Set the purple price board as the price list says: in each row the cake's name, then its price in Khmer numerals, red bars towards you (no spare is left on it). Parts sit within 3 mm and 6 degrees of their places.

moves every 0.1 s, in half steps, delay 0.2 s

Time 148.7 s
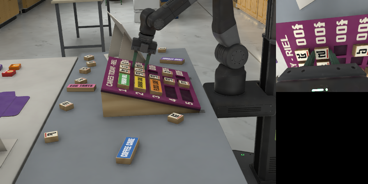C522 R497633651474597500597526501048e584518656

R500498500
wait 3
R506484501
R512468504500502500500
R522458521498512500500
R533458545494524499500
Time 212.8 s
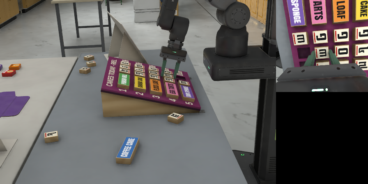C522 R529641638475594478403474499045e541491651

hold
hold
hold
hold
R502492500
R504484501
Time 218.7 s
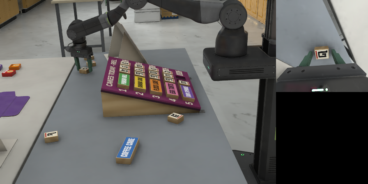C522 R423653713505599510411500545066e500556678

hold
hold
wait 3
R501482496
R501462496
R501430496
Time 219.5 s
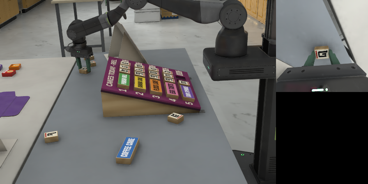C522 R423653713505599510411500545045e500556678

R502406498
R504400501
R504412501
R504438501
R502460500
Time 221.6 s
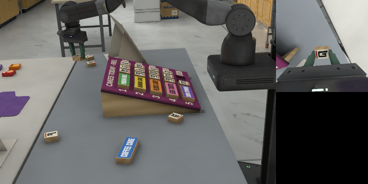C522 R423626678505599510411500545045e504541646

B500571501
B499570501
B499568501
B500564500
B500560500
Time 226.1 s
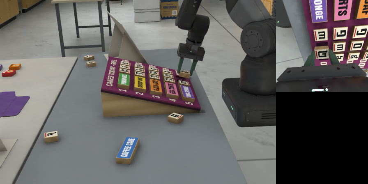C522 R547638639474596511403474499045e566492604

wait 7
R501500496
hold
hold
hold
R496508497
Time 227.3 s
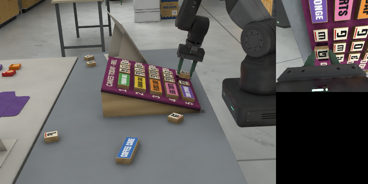C522 R547639638474596511403474499045e565493604

R493518495
R493522495502498500500
R494520497
R496516497
R496512497
R498510498
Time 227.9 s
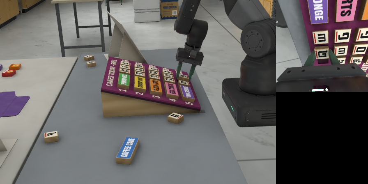C522 R545643638474596511403474498045e562496607

R498506498
R500502498
hold
hold
R500500498500500500511
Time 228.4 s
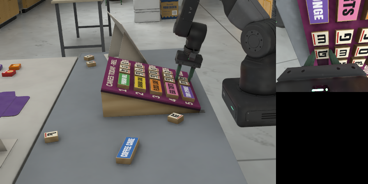C522 R545645638474596511403474498045e561498609

hold
hold
hold
hold
hold
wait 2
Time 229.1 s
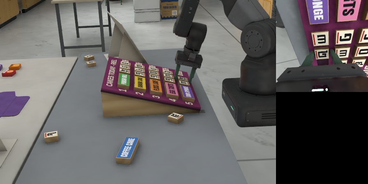C522 R545646638474596511403474498056e560498609

R503480496
R505458495500498500500
R503426480502486498500
R495408463507472495500
R477418432509460493500
R458446408509454491510
R444476394512448489500
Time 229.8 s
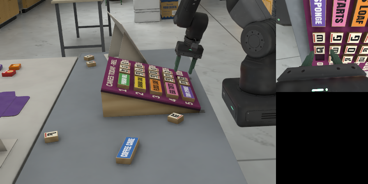C522 R545632634474596510404476487056e567487596

R437494387512440489500
R433504384512434489500
R435508384512430489500
R435508384512428489500
R433508386512424489500
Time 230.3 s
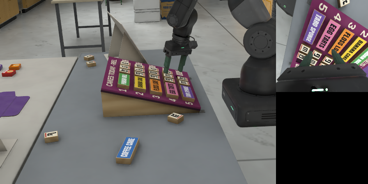C522 R530625606479597509421488439066e562482573

R433508386512420489500
R430510388510418489500
R424510393510418489500
R414510402508418489500
R403508414506416489500
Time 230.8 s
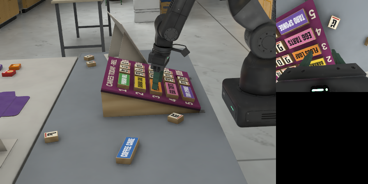C522 R512627576484598507480504402066e552484554

R393508427506416489500
R385508440505416491500
R381508452503418490500
R378508459503420492500
R378506463503424494500
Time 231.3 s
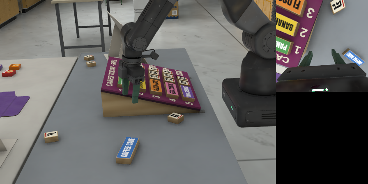C522 R486629554490599504555509417066e539493542

R378506463501426494500
R378506463501430494500
R376508463501434496500
R378508463501438496500
R379512466498446498500
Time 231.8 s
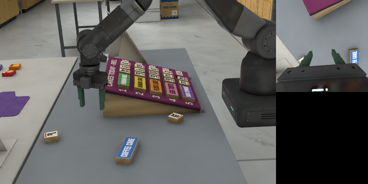C522 R453632543496600502596504472066e522510537

R387518469498454498500
R412528476498464500500
R440536482498474500500
R469532492500486502500
R490526497
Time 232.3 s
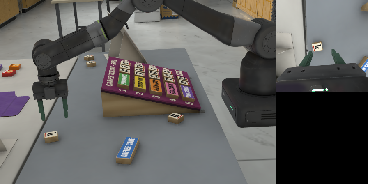C522 R423637534500600500598500519066e507537533

R500512500
hold
hold
hold
hold
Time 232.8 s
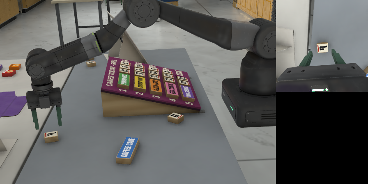C522 R419642533500600500597500525066e504546532

hold
R504498503
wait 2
R502498502
hold
R502502502
R504518503500500498500
R506536503
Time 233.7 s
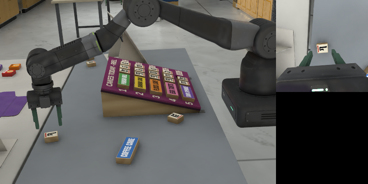C522 R419642533499600500597501525066e504545532

R504544503
R504540503
R502526502
R502514500
hold
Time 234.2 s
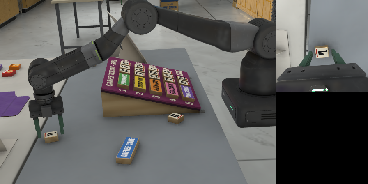C522 R419652534501600500597499525066e502551532

R502500500
R502498500500500500468
hold
hold
hold
hold
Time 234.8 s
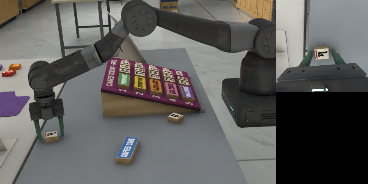C522 R419653533501600500597499525060e502552532

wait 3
R502480502
R504458503500504500500
R506426503500516502500
R513402506500526502500
R535394513500534502500
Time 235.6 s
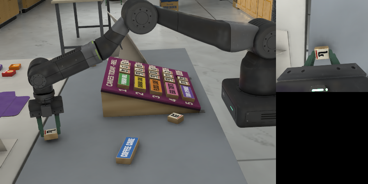C522 R419649534500600500597500524045e502549532

R558406522498540502500
R582430533497544504500
R601456542499550504500
R615478544500554502500
R617492544498556502500
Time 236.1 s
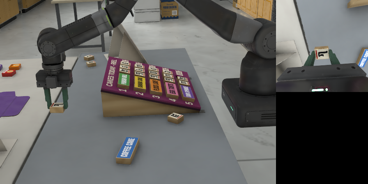C522 R430626538497600499600503492045e514522536

R617498546496560503500
R619498546496564503500
R619498546496566503500
R619500544496568503500
R617500546496570503500
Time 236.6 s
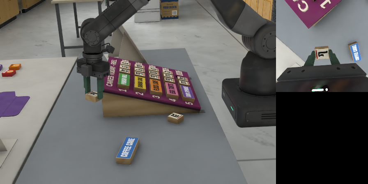C522 R464623552493600499577505436045e534497544

R617498546494570503500
R614498554491570505500
R609498561491572505500
R601498574491572505500
R594500583491570505500
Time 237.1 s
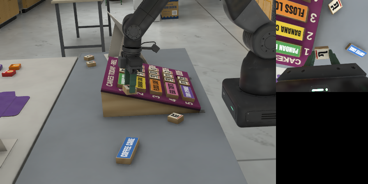C522 R492623564488599499528502404045e547487550

R582500594489570505500
R573498601490570503500
R564498608490568503500
R562500611489566505500
R560500611487564504500
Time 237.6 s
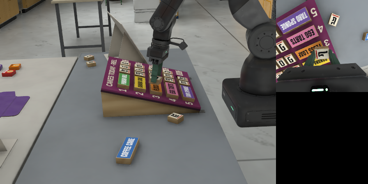C522 R515623587483599499463492407045e557482563

R560500611488562502500
R560500611490560503500
R560500611490556503500
R558500613490552503500
R558504613490548503500
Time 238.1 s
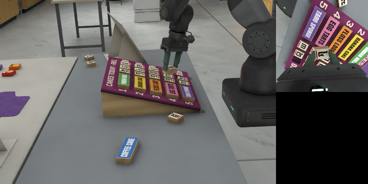C522 R531623617478598499418481445045e565483582

R556518608490544503500
R549534599492540503500
R531552573494532503500
R513560542496522501500
R500552516498512500500
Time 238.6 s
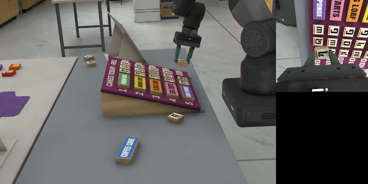C522 R546627646475597499404475488045e571489602

R497536504
R498516498
hold
hold
hold
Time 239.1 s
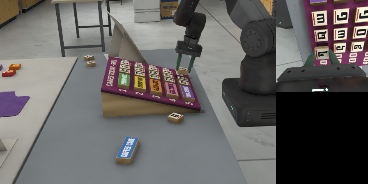C522 R547639652474597499403474499045e568497613

hold
hold
R499500496
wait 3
R499506496
R495514495502502502500
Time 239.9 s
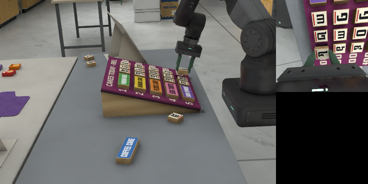C522 R547639651474597499403474498045e568497613

R493518495
R494518497
R496516497
R496514499
R498508500
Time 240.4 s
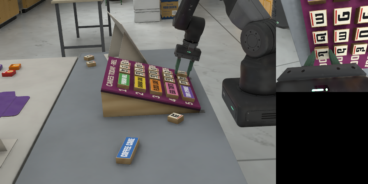C522 R545643651474596500404474499045e566500615

R498506498
hold
hold
hold
R500498498500500500511
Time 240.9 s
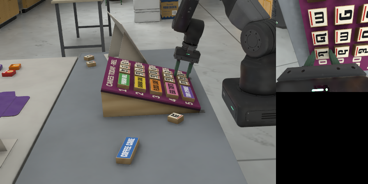C522 R544645651473596500404473499045e564502616

hold
hold
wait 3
R506484499
R512466498
R522438487
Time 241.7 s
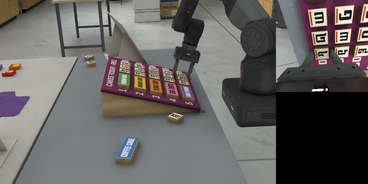C522 R544645651474596500404474499056e564502616

R531414476
R542402461
R547400452500500500540
R548402446500498500540
R548406444498498500540
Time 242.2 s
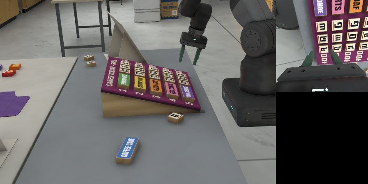C522 R552625645473596500404473499056e574488603

R543418449498500500540
R536430456500500500540
R524452469500500500524
R515470482
R505488491
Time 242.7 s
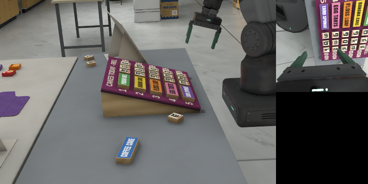C522 R564603632473596500404473498109e591474578

R501496496
hold
hold
hold
hold
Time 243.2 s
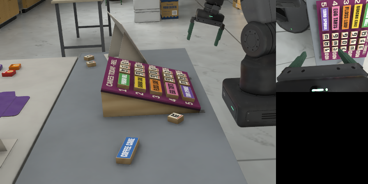C522 R565601631473596500404473499109e594473572

hold
hold
hold
hold
hold
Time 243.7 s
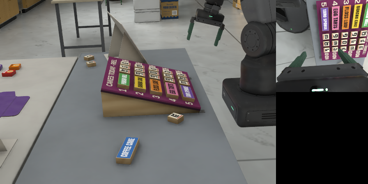C522 R565601631473596500404473498109e594473573

done
